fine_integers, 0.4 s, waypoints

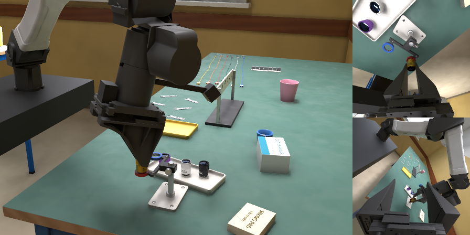R 279 -73 236, 2 99 -16, 72 10 69, 75. L 464 71 87, -19 -18 -97, 69 -72 0, 19. Camera 682 -430 360, -29 89 -35, 95 32 2
27868,-7261,23623,-8287,-19112,-16382,7500,46401,7095,8650,28050,11220,-3675,1914

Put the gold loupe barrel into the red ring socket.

27853,-7247,23614,-8283,-19110,-16374,7500,46426,7124,8496,28101,11163,-3670,3414
